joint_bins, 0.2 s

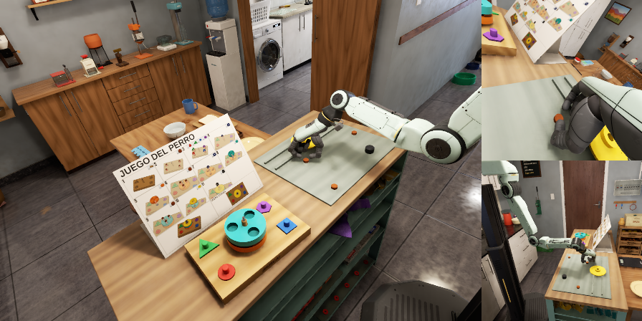R joints 32 15 83 29 -74 -42, 605 -188 924, -2 12 -99, 98 18 0, 14, tips 22 33 128, 23 79 130, 8 53 89, -13 48 79. Torso joints 809. Base. Camera 388 665 1590, 42 -69 -59, -89 -43 -13

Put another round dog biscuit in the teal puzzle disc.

128 128 123 129 133 126 26 128 129 128 129 126 128 128 128 128 128 128 129 128 128 128 128
